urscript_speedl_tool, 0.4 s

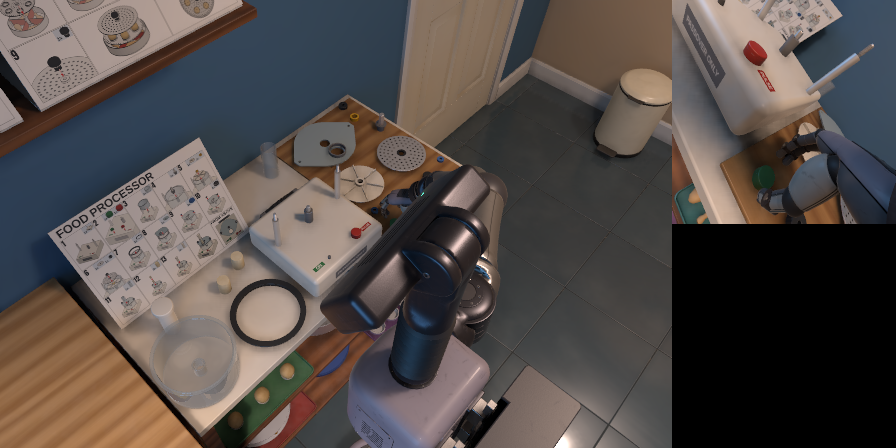R 168 1213 946, 0 100 0, -88 0 48, 41, tips 13 12 104, 20 66 105, 5 66 105, -8 34 55. Base. Camera 1257, 0 80 61, 100 0 0

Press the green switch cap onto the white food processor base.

speedl(in_tool([-0.001, 0.000, 0.031, 0.00, 0.00, 0.00]), a=5)
rq_move(162)
set_thumb([0.000, 0.008, 0.000])
set_index([0.000, -0.015, 0.000])
set_middle([0.000, -0.009, 0.000])
set_ring([0.000, 0.000, 0.000])
set_base([0.000, 0.000, 0.000])
